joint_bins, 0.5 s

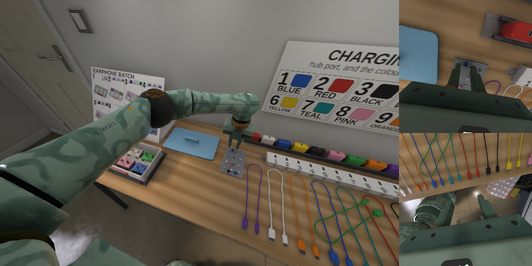R joints 121 108 -94 136 140 -128 74, 305 -439 931, 1 0 -100, 0 -100 0, 56. L joints 100 1 -102 54 122 -94 80, 610 13 803, 0 0 -100, -1 -100 0, 22. Torso joints 219. Base. Camera 197 27 1255, 67 24 -70, 34 -94 0

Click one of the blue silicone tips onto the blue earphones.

128 128 128 128 128 128 128 130 127 125 129 120 128 127 123 52 128 128 128 128
